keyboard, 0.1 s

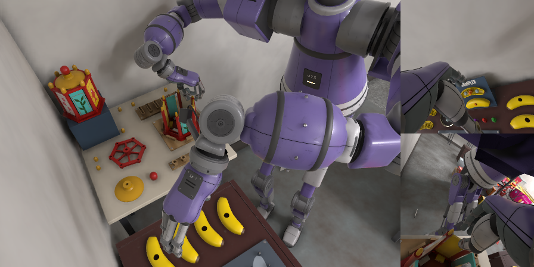R -87 678 780, 6 100 -2, 100 -6 -1, 15, tips 15 31 125, 24 62 126, 7 62 125, -10 41 66. L -68 519 244, 0 100 0, 61 0 79, 96, tips 15 12 123, 21 -106 124, 4 -106 125, -13 -107 122. Base. Camera 1632, -6 75 66, 100 8 0

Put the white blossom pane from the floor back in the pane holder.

R> d6 r16 w16 e4
